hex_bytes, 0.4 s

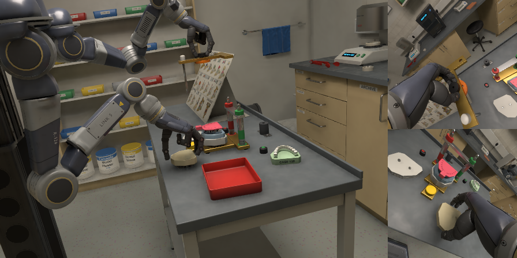R -81 352 866, 0 100 0, 98 0 19, 75, tips 15 0 124, 24 90 125, 6 90 125, -10 42 56, -22 41 51. L 16 100 1176, 0 100 0, -98 0 -19, 24, tips 15 -25 125, 24 -64 125, 6 -64 125, -10 -43 56, -22 -42 51. Base. Camera 393, -4 31 95, 99 13 0

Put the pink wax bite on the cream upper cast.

9439715718008008000638007CB8008018628028008638008027F683E8067E4843800800800800800800E8D800800800800800800800800800800800800800800800800800800
